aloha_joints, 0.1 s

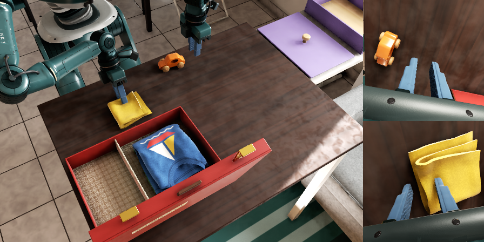R joints 65 19 -104 121 -142 91 19, 321 -24 22, 35 -1 -94, 94 -2 35, 38. L joints 91 63 -100 124 85 -82 -30, 366 247 139, 0 0 -100, 100 -2 0, 22. Torso joints 393. Base. Camera 1069 -270 924, -49 32 -81, 55 83 0
[1.595, 1.106, -1.748, 2.173, 1.488, -1.440, -0.524, 0.20, 1.126, 0.330, -1.817, 2.113, -2.472, 1.597, 0.329, 0.35, 0.393, 0.000, 0.000, 0.000]

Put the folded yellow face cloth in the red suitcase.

[1.595, 1.106, -1.748, 2.172, 1.489, -1.440, -0.525, 0.20, 1.124, 0.327, -1.833, 2.118, -2.511, 1.605, 0.344, 0.32, 0.393, 0.000, 0.000, 0.000]
